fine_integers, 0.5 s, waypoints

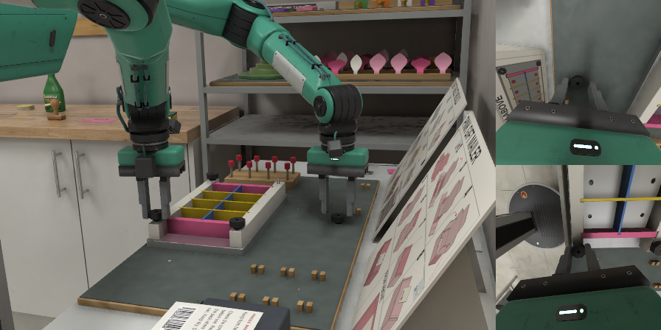R 333 60 898, 0 0 -100, 99 15 0, 26. L 639 239 865, 0 0 -100, -100 8 0, 40. Base. Camera 800 -799 1231, -31 92 -25, 95 31 -4
33261,6038,89795,-20417,-23868,5,2588,63935,23881,86521,-21269,23059,27,3989,0,0,0

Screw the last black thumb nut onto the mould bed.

33319,6011,89540,-20432,-23874,15,0,64070,23965,85113,-21328,23105,109,0,0,16,0
